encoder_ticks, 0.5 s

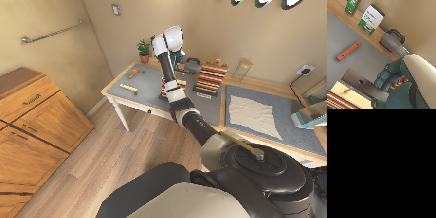R joints 56 13 79 -15 -103 32, 603 -400 304, 1 0 -100, 67 -75 1, 17, tips 15 30 124, 24 62 125, 6 62 125, -10 43 56, -22 41 51. Torso joints 340. Base. Head -29 49. Camera 81 -41 666, 55 -31 -78, -48 -88 2
2687,2196,2952,1874,875,2416,17,15,30,124,24,62,125,6,62,125,-10,43,56,-22,41,51,340,0,0,2048,1723,2602

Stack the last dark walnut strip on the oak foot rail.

2677,2196,2953,1876,882,2421,2,17,50,118,22,52,122,5,52,121,-11,42,56,-21,41,52,340,0,0,2048,1724,2602
